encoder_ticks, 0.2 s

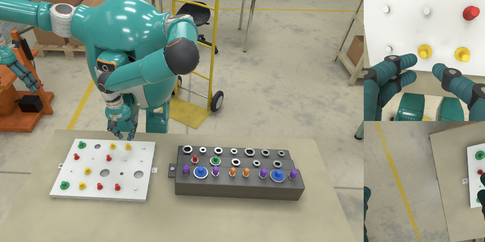R joints 95 93 -61 127 113 -95 -32, 340 -285 276, 0 0 -100, 0 100 0, 126, tips 0 -75 146, 12 74 147, -12 74 147. L joints 112 43 -105 127 -93 66 26, 317 81 81, 4 11 -99, 17 -98 -10, 18, tips 0 18 146, 12 -17 147, -12 -17 146. Torso joints 470. Base. Camera 960 456 830, -71 -17 -69, -23 97 0
3132,3111,1356,3498,3331,967,1689,126,0,-75,146,12,74,147,-12,74,147,3328,2534,854,3498,987,2801,2340,18,0,18,146,12,-17,147,-12,-17,146,470,0,0,2048

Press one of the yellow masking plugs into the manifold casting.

3131,3112,1356,3498,3331,968,1688,126,0,-75,146,12,74,147,-12,74,147,3326,2536,854,3499,985,2799,2338,18,0,18,146,12,-17,147,-12,-17,146,470,0,0,2048
